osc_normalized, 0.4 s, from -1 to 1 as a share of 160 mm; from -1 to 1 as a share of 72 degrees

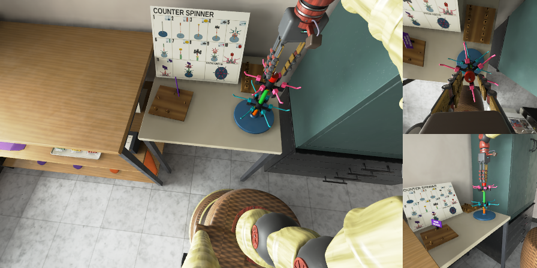R 510 75 292, 0 2 -100, 28 -96 -1, 41. Base. Camera 34 207 731, 41 10 -91, 24 -97 0

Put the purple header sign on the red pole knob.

[0.042, 0.256, 0.126, 0.001, -0.007, 0.007, 0.73, 0.000, 0.000, 0.000]
